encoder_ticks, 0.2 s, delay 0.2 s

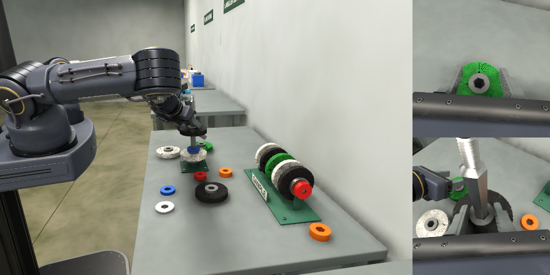R joints 29 72 57 114 39 -47 75, 540 7 186, 65 42 -63, 55 -84 0, 42. L joints 36 77 43 98 22 -47 100, 634 174 81, 78 -3 -62, -3 -100 1, 62. Torso joints 566. Base. Camera 247 -937 467, 33 89 -32, 94 -35 0
2373,2871,2695,3345,2491,1517,2905,42,2462,2920,2532,3163,2297,1509,3188,62,566,0,0,2048

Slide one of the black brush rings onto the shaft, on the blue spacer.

2396,2960,2646,3318,2375,1520,2929,32,2463,2920,2532,3163,2296,1509,3188,62,566,0,0,2048
